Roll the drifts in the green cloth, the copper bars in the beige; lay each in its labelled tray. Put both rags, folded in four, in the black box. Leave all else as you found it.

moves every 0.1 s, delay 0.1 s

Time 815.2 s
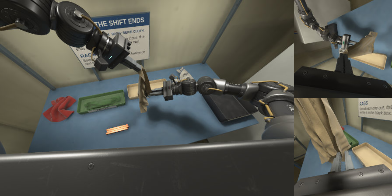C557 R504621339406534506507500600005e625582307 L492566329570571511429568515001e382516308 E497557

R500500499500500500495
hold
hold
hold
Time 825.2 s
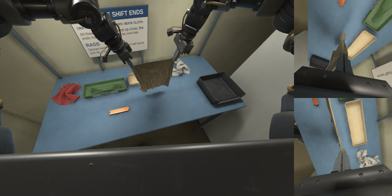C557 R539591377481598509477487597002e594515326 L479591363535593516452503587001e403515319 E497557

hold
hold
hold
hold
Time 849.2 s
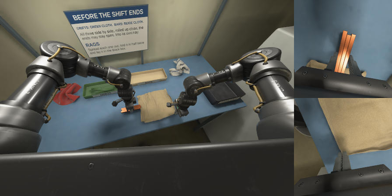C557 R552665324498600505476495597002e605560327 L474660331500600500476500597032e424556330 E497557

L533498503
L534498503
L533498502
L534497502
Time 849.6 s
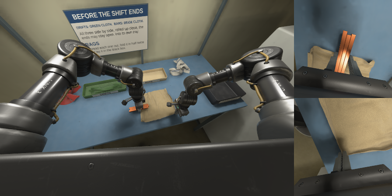C557 R552664324497600505476495597002e604560327 L488659332500600500476500597032e438556330 E497557

L534498502
L533498502
L534498502
L534498502
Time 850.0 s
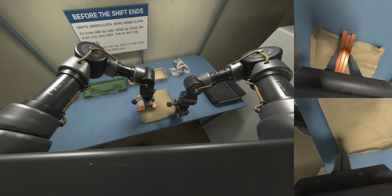C557 R552664324497600505476495597002e604560327 L503659333500600500476500597032e451558328 E497557

L534498502
L531498502
L521501502
L511504501
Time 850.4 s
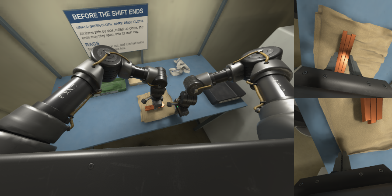C557 R552664324497600505476495597002e604560327 L515659334500600500476500597032e463559325 E497557

L505505501
L504504501
L504504501
L505504501
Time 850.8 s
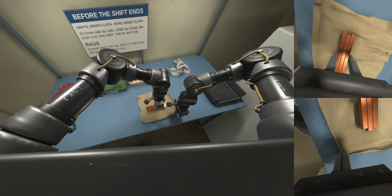C557 R552664324498600505476495597002e605560327 L518662335500600500476500597032e466561324 E497557

L503504501
L501504500
L499503499
L499502499
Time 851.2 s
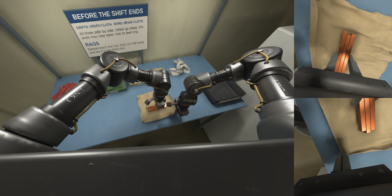C557 R552664324497600505476495597002e604560327 L518664335500600500476500597032e467563323 E497557

hold
L500500500
hold
hold
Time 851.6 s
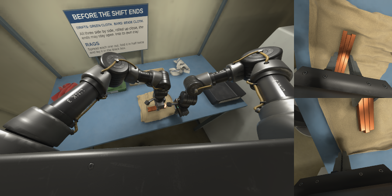C557 R552664324497600505476495597002e605560327 L518665335500600500476500597032e467563323 E497557

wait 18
L500499500500500500507
hold
L500498499500500499512
hold
L499499500
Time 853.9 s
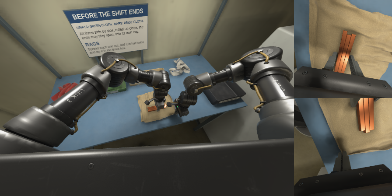C557 R552664324497600505476495597002e604560327 L518664335501600500476500597044e467563324 E497557

L499495500
L498489500
L498486499
L497487497500500501496
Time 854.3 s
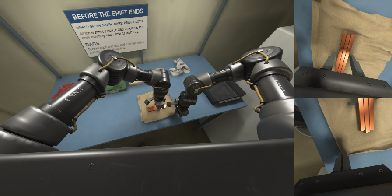C557 R552664324497600505476495597002e604560327 L518661335501600500476500597044e465560325 E497557

L489491488
L480495478500500500496
L475497472
L475498471500500500497
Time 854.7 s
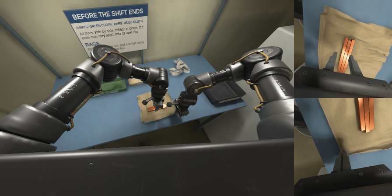C557 R552664324497600505476495597002e604560327 L512657329500600500476500597036e457558327 E497557

L475498471
L476498471500500500497
L476498471
L477498474
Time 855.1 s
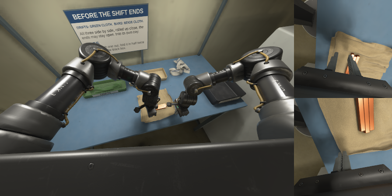C557 R552664324497600505476495597002e604560327 L501656316501600501476499597030e448558329 E497557

L485499484
L494500494
hold
hold
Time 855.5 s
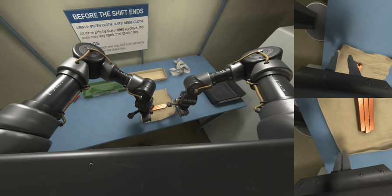C557 R552664324498600505476495597002e605560327 L496655311501600501476499597030e446558329 E497557

hold
hold
hold
hold
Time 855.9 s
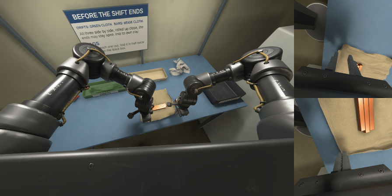C557 R552664324497600505476495597002e605560327 L496655311500600501476500597030e446558329 E497557

hold
L501505499499500500500
L500511498
L500514498
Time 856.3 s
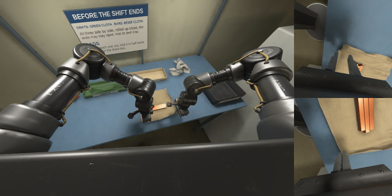C557 R552664324497600505476495597002e604560327 L496658310500600500476500597030e446560329 E497557

L500513498499500500497
L501512498e503507498
L501512498e502507498
L500510499e499506499
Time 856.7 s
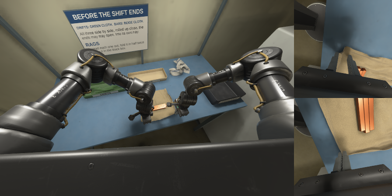C557 R552665324497600505476495597002e604561327 L497664310500600499476501597027e447564328 E497557

L500507500e500506499
L500506500e500502500
L500506500e501504499
Le499501500
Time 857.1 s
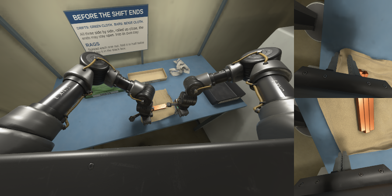C557 R552665324497600505476495597002e605561327 L497666310500600499476501597027e447566328 E497557

L500503500500500500495
hold
L499503501499500500490
hold
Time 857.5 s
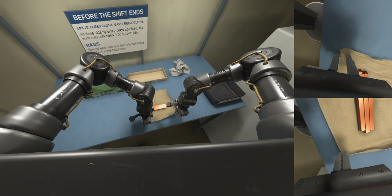C557 R552665324497600505476495597002e604561327 L497666310500600499476501597017e447566328 E497557

L499503501499500500495
hold
L499503501500500500497
L499503502
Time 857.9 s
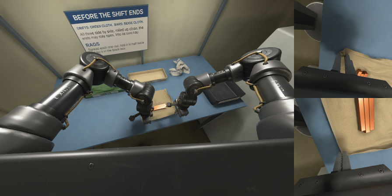C557 R552665324497600505476495597002e604561327 L497666311500600499476501597009e447566328 E497557

L499503502500500500497
hold
L498503502
hold
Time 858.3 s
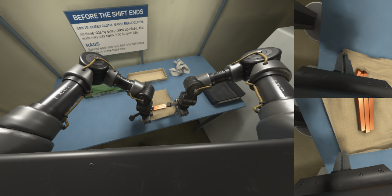C557 R552665324497600505476495597002e604561328 L497666311501600499476501597004e447566328 E497557

L499503502
L499503502
hold
L499503501500500500495
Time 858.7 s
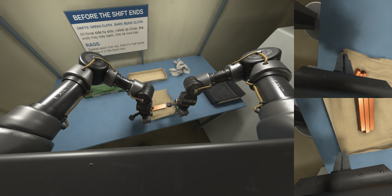C557 R552665324497600505476495597002e604561328 L497666312501600499476501597004e446566328 E497557

hold
hold
L499503500
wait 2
R499493503499500499500 L498495503
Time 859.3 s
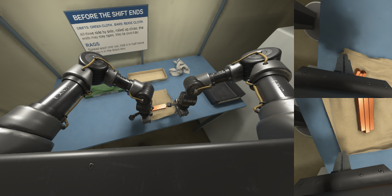C557 R552665324497600505476495597002e604561327 L496666312501600499476501597002e446566328 E497557

R498486506498500499500 L497488506
R497482508497500498500e493480506 L497483507501500500500
R498484508497500498500 L497483507
R498487511 L497486509501500501500
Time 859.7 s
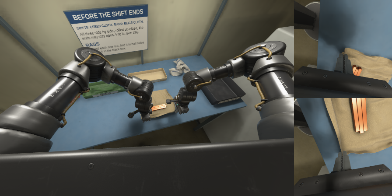C557 R552658327500600501476499597002e602554329 L495660314501600500476500597002e445560329 E497557

R496491514 L497491512
R496492516 L497494514
R496493516 L496495515
R496493516 L496495514
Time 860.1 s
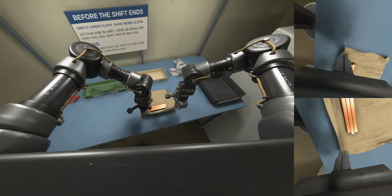C557 R550654333500600500476500597002e600551330 L494656320500600500476500597002e442557330 E497557

R496493516 L496495513
R496498514 L497498513
R496503514 L497502513
R497506514 L496504513
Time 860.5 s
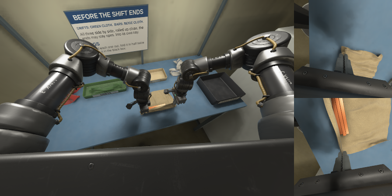C557 R548653340500600500476499597002e598550331 L493655326500600500476500597002e441556330 E497557

R497506514 L496504513
R497506514 L496504513
R496506513 L497505511
R497509512 L497508510
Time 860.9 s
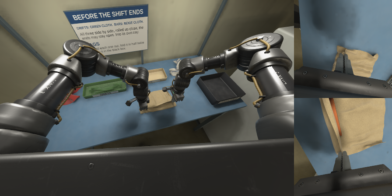C557 R547656346500600500476500597002e595552332 L491657331500600500476500597002e439556330 E497557

R498513510e491507503 L498511509
R498515509e490507503 L498512508
R498514508 L498512508
R498512506 L498511506
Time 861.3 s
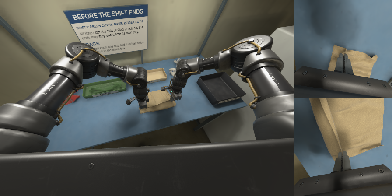C557 R546661350500600500476500597002e592555333 L490662335500600500476500597002e439559330 E497557

R500511503 L499511503
R500507501
hold
L499501500
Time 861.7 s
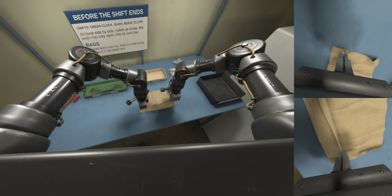C557 R546664351500600501476499597002e591557333 L490664335500600500476500597002e440561330 E497557

R500500500
R500500501500500500510 L499501501500500500510
R500501501500500500507 L499500501500500500506
R500501502500500499512 L499500502500500500512
R499501502 L500500502
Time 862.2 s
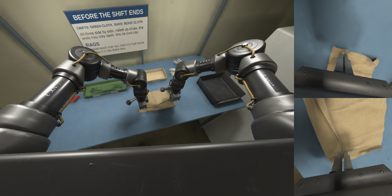C557 R546664351500600501476499597009e590557333 L490665336500600500476500597008e439561330 E497557

R499500503500500500507 L500501503500500500508
R499499505 L499500506
R498499507 L498500510
R498499509 L497500512
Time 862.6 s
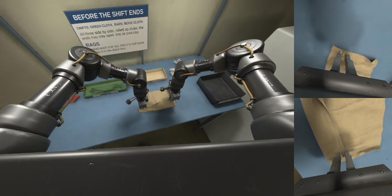C557 R545664353500600501476499597015e589557333 L490664338500600500476500597015e439561330 E497557

R497499510500500500506 L496499512500500500506
R491494514 L498494516
R485490517500500500504 L500490519500500500504
R483488519 L502488521
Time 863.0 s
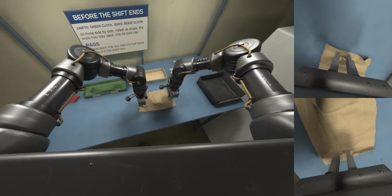C557 R542662358500600501476500597025e585556335 L489663344500600500476500597025e440559330 E497557

R483489519 L501488521
R487492518 L501491518
R491496515500500500503 L500496514500500500504
R492498514 L500498513
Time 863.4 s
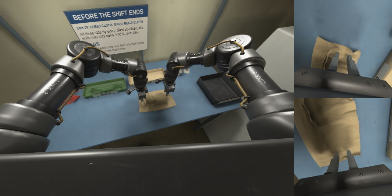C557 R537658366500600500476500597028e577555336 L489658352500600500476500597029e442557330 E497557

R493499513 L500498513
R493499513 L499498514
R493499513 L499499513
R495499508 L499500508
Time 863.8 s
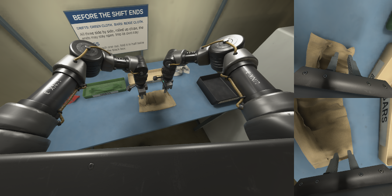C557 R533657372500600500476500597028e571555337 L489658358500600500476500597029e445556330 E497557

R498500502500500500503
R500500500
hold
hold
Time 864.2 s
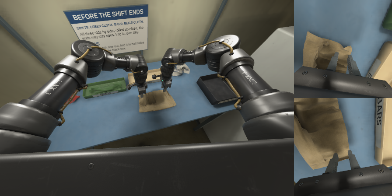C557 R532657373500600500476500597031e570555337 L489658359500600500476500597029e445556330 E497557

L500500500
hold
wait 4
R501500499
hold
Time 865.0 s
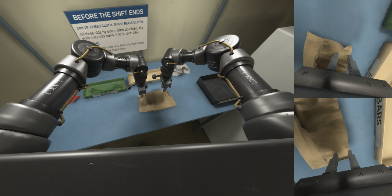C557 R533657373500600500476500597031e571555337 L489657359500600500476500597029e445556330 E497557

hold
hold
R499505500 L501505501501500500500
R499509500501500500500 L501509503
R499512500 L501512503
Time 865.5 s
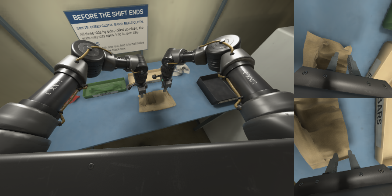C557 R533658373500600500476500597031e570557337 L489659360500600501476499597029e446558329 E497557

R499511500501500500500 L502511503501500500500
R499511500 L502511503
R499510500501500500500 L501510503
R499509500 L501509502
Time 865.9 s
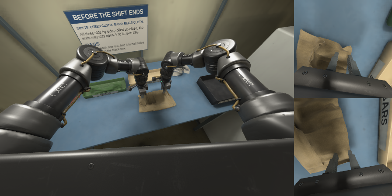C557 R532663373500600501476499597031e569560336 L489663361500600502476498597029e448561329 E497557

R499507500 L501507501
R500506500 L500506500
R500506499e497500500 L499505499
Re498499500 L500504500
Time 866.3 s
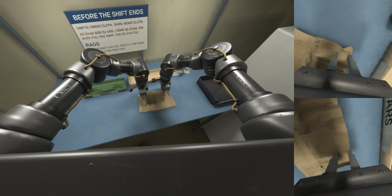C557 R532666373500600502476498597031e568561336 L490666362500600502476498597029e449563328 E497557

R500501500500500500492 L500503500500500500495
R500501500 L500503499
R500501499500500500490 L500503499500500500490
L500503498
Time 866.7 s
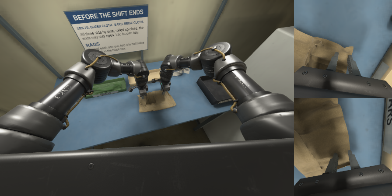C557 R532666373500600502476498597022e568561336 L490666362500600501476499597022e449563328 E497557

R501501499500500500492 L500503499501500500495
L500503498
R500501499500500500497 L500503499500500500496
R500501499 L500503499
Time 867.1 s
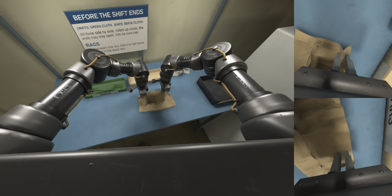C557 R532666372500600502476498597010e569561336 L490666361500600502476498597010e449563329 E497557

R500501499500500500497 L500503499500500500497
R500501499 L500503498
R500501499500500500495 L500503498500500500495
R501501499
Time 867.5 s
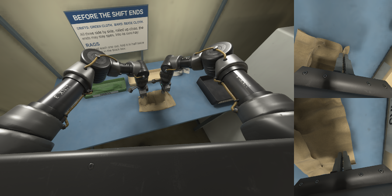C557 R532666371500600502476498597000e569561336 L490666360500600502476498597002e449563329 E497557

R501501499 L500503499
hold
hold
L500503499
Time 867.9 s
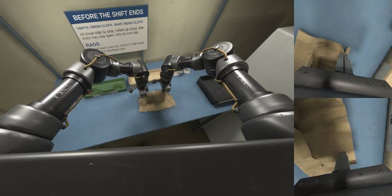C557 R533666371500600502476498597000e570561336 L490666360500600502476498597002e449563329 E497557

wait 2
R500500501500500500510
R499498501500500500512
R499497502499500500500
R499497502499500500510
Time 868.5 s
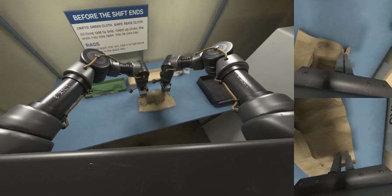C557 R532665371500600502476498597012e569561336 L490666360500600502476498597002e449563328 E497557

R500498502
R500500502500500500509
R500501503
R499501502
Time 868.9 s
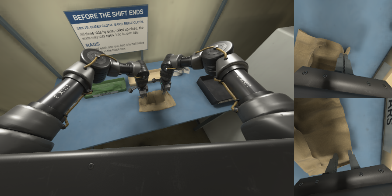C557 R532665372500600501476499597031e569560337 L490666360500600502476498597002e449563328 E497557

R499502502
R500504501
R500505500
R500505500
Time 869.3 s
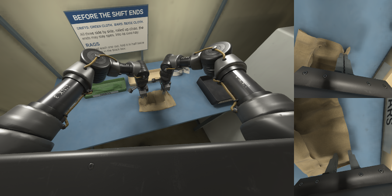C557 R532666373500600501476499597031e568561336 L490666360500600502476498597002e449563328 E497557

hold
R500503500500500500493
hold
R500503499
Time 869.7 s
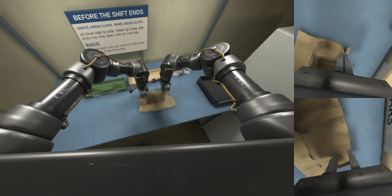C557 R532666373500600501476499597024e568562337 L490666360500600502476498597002e449563329 E497557

hold
hold
R500503500500500500496
R500503499
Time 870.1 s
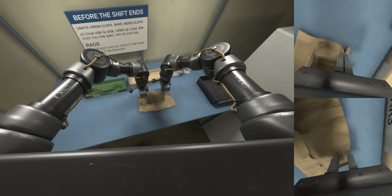C557 R532666373500600501476499597020e568562337 L490666360500600502476498597002e449563329 E497557

R500503499500500500494
hold
hold
R501503499500500500495
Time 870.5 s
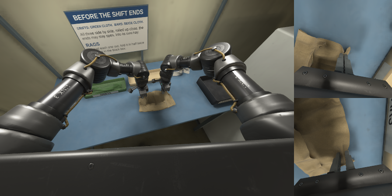C557 R532666372500600501476499597014e568562337 L490666360500600502476498597002e449563329 E497557

hold
hold
hold
R501503499500500500497
hold
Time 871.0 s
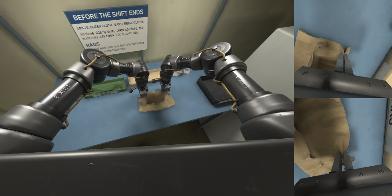C557 R532666372500600501476499597007e569561337 L490666360500600502476498597002e449563329 E497557

hold
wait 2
R501503499
hold
hold
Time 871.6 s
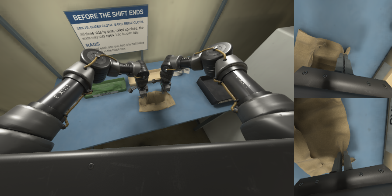C557 R532666372500600501476499597007e569561336 L490666360500600502476498597002e449563329 E497557

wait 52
R501499497 L500499498
R502496495 L500496496
R502493496 L500493496499500500500
R502491495 L500492495
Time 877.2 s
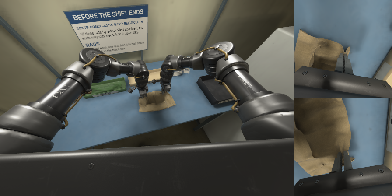C557 R533665370500600501476499597007e571560336 L490665359500600501476499597002e447562328 E497557

R502487494 L500488494
R502484492499500500500 L501485493
R502483492 L502483492
R502483491 L502483491
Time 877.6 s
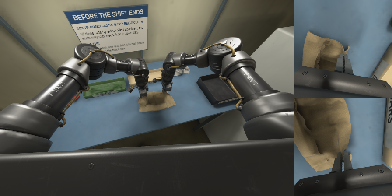C557 R533659367500600500476500597007e575555336 L491659356500600501476499597002e445557330 E497557

R503482487 L503482487499500500500
R504481483e513481500 L504481483
R505481481e514481498 L504481481
R504481480e515486497 L505481481
